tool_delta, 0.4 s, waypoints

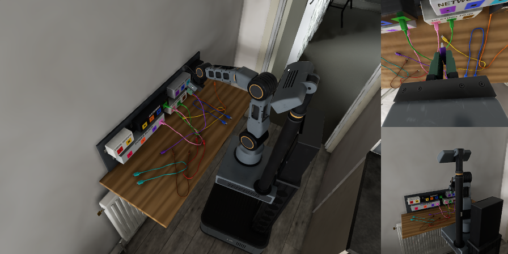R 1 954 1086, -37 90 21, 51 0 86, 11. Base. Camera 2099, 0 76 65, 100 0 0

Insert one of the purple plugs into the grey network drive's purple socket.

R509523572499500503489 B500500500
